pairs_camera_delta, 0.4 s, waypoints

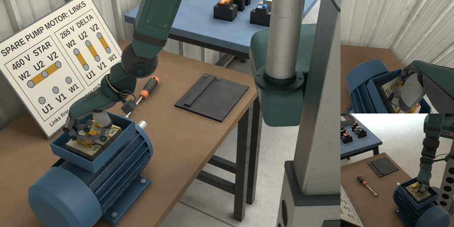R -186 64 975, -5 85 53, -100 -9 5, 5, tips 19 32 105, 18 61 108, 6 45 72. Base. Camera 868, -6 -77 -64

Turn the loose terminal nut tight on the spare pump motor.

position x=+1 y=+2 z=+2 rotation rx=-0.8 ry=+0.4 rz=+1.2 grip=+1 thumb thumb_x=-1 thumb_y=-1 thumb_z=+1 index index_x=+0 index_y=+1 index_z=+0 middle middle_x=+0 middle_y=-1 middle_z=+1 | base forward=+0 left=+0 turn_left=+0.0
